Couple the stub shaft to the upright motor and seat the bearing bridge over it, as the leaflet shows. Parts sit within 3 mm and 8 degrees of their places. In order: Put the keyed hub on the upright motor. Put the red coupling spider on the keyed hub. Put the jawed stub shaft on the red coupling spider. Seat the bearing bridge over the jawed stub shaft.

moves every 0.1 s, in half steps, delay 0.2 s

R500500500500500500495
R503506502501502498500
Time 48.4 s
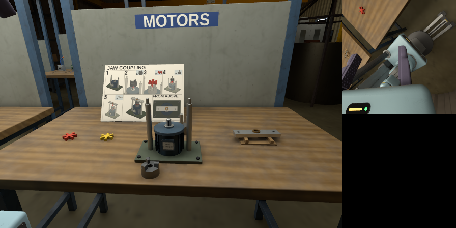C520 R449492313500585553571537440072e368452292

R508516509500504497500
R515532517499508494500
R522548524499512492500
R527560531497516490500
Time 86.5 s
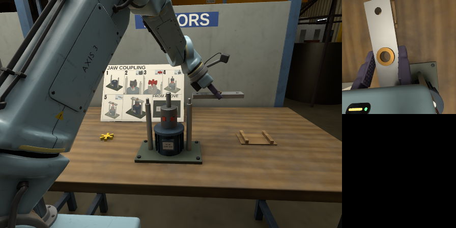C520 R533542407567574497496500400039e472470337

R401456474499504502500
R399468467
R404490467
R416510468500502500500
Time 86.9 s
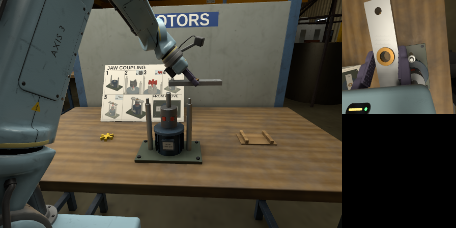C520 R513531402567574496494500400039e461463328

R440520476
R464518485
R485510493
hold
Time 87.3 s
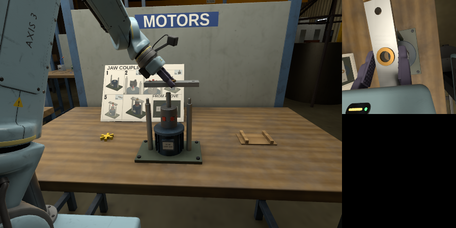C520 R497533396567574495493500400039e455460325

hold
hold
R502506501
R502514501502500501500
R500516500
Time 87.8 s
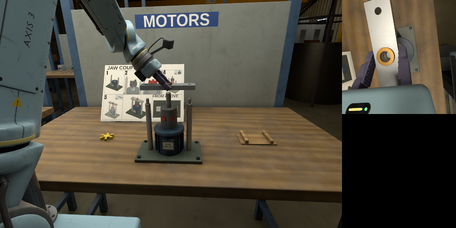C520 R496534396567574495493500400039e455460325

R500514500
R499516502
R500522500
R498524499e510506510
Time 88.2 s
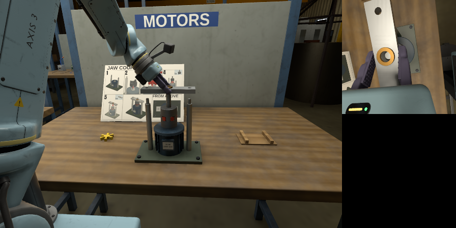C520 R496537396566575495493500400039e456461326

R498522499
R500522500
R500522500
R500518500
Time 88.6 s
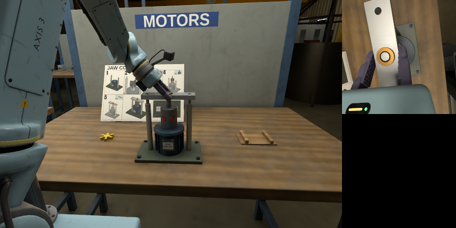C520 R496542396566575495493500400040e457462328

R498512499
hold
hold
R500502500500500500510
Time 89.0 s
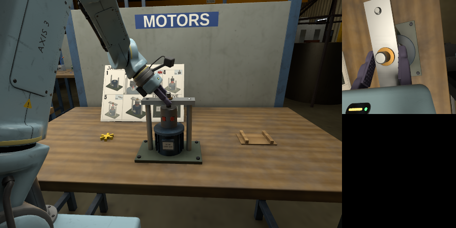C520 R496546396566575495493500400039e458463330

R500502500500500500508
hold
hold
R498498499
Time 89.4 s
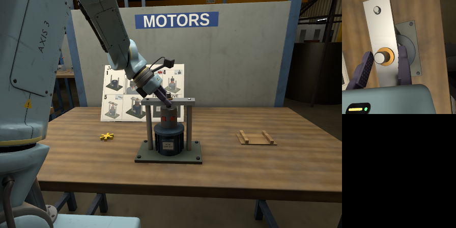C520 R496546396566575495493500400048e458463330

R495486496
R488470493500500500524
R476446494
R468426496
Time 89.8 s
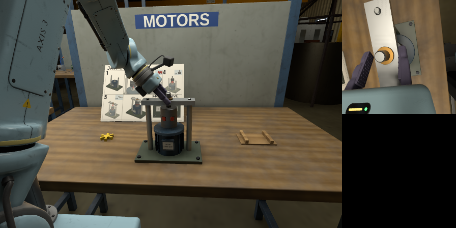C520 R495543395566575495493500400050e457462328

R463416492
R465420490
R475442493
R485464496
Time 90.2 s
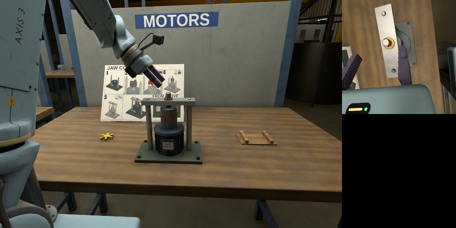C520 R487526393566575496493501400072e452458320

R494484498
hold
R500500500
hold
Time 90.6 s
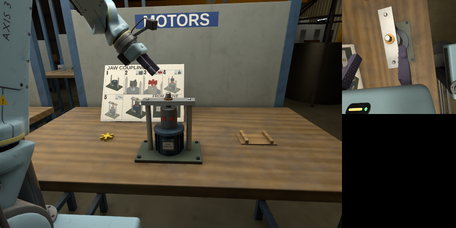C520 R485522393566575496493500400072e450457318

hold
hold
hold
hold
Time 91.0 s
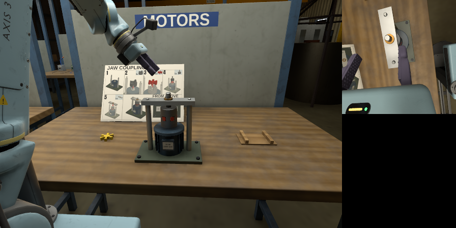C520 R485522393566575495493500400072e450457318

hold
hold
hold
hold
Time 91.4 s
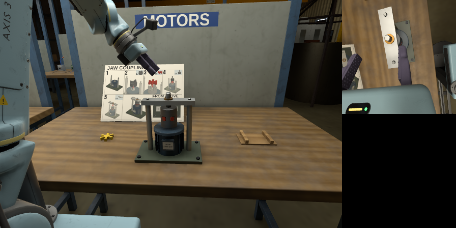C520 R485522393566575495493500400072e450457318

done
